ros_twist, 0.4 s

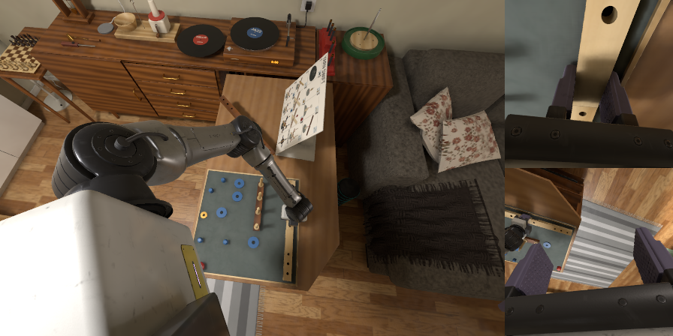R 546 -251 513, 0 0 -100, 0 -100 0, 94. L 389 112 24, 0 0 -100, 86 -52 0, 29. Base. Head 66 68. Camera 183 52 907, 16 35 -92, 91 -41 0

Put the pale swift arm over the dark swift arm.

right_twist: {linear: {x: 0.000, y: 0.000, z: 0.000}, angular: {x: 0.00, y: 0.00, z: 0.00}}
right_gripper: {position: 0.094}
left_twist: {linear: {x: -0.022, y: 0.036, z: 0.131}, angular: {x: -0.01, y: 0.01, z: 0.20}}
left_gripper: {position: 0.000}
cmd_vel: {linear: {x: 0.000, y: 0.000}, angular: {z: 0.000}}
head: {pan: 0.00, tilt: 0.00}
